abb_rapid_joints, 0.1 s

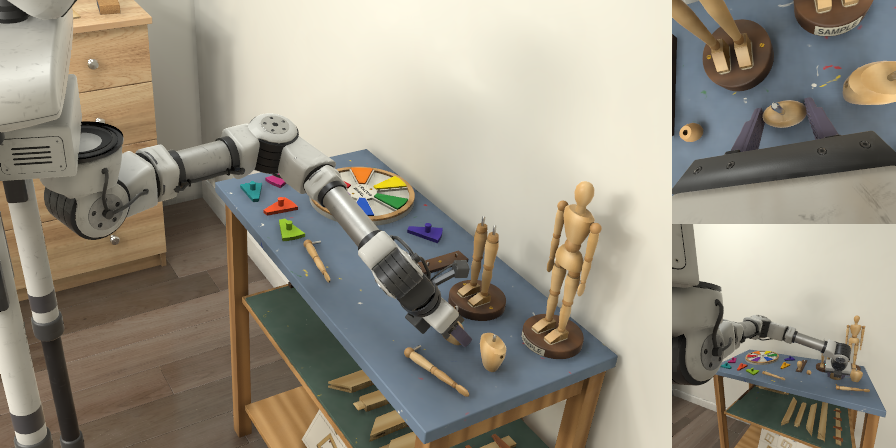R joints -33 90 105 100 133 77 -98, 857 -92 17, 59 22 -78, 34 -94 0, 56. Torso joints 633. Base. Camera 360 -1217 993, 20 82 -53, 98 -21 4
MoveAbsJ [-32.9,90.4,105.5,100.3,132.7,76.8,-97.9], vmax, fine, tool0;
g_MoveTo 56.3;
Set_torso [633.5];
Set_base [0.0,0.0,0.0];

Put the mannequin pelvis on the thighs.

MoveAbsJ [-33.4,91.9,103.9,101.2,131.0,77.8,-97.1], vmax, fine, tool0;
g_MoveTo 46.3;
